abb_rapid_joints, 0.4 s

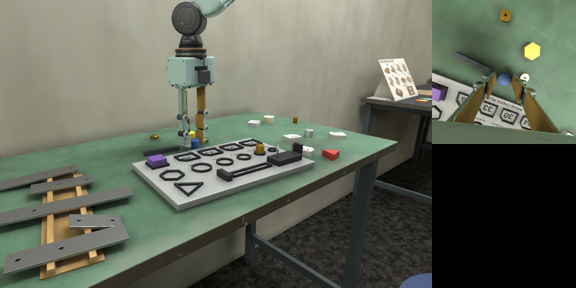R joints 46 54 74 0 52 33, 691 -680 886, 0 0 -100, -98 -21 0, 50. Torso joints 107. Base. Camera 1178 78 1153, -58 -76 -31, -80 61 0
MoveAbsJ [45.8,54.0,74.4,-0.2,51.7,32.5], vmax, fine, tool0;
g_MoveTo 50.1;
Set_torso [107.3];
Set_base [0.0,0.0,0.0];

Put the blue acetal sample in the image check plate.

g_MoveTo 23.1;
